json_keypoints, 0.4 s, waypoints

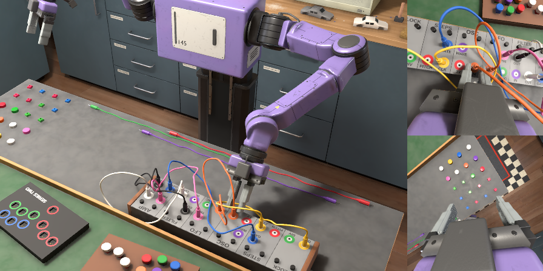R 355 -475 246, 39 -19 -90, -43 -90 0, 94. L 597 366 70, 61 -3 -79, -4 -100 0, 20. Base. Camera 1393 691 972, -70 -37 -62, -46 89 0
{"right": {"points": [307.9, -453.2, 354.3, 379.2, -424.0, 246.2, 329.9, -526.8, 245.9]}, "left": {"points": [524.0, 369.1, 165.0, 596.6, 345.9, 70.2, 598.2, 385.9, 70.1]}, "base": [0.0, 0.0, 0.000]}

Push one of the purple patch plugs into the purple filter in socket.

{"right": {"points": [307.9, -453.5, 353.9, 379.2, -424.2, 245.7, 329.9, -527.0, 245.5]}, "left": {"points": [520.7, 368.8, 181.8, 588.3, 344.4, 83.6, 587.4, 384.4, 81.3]}, "base": [0.1, 0.0, 0.000]}
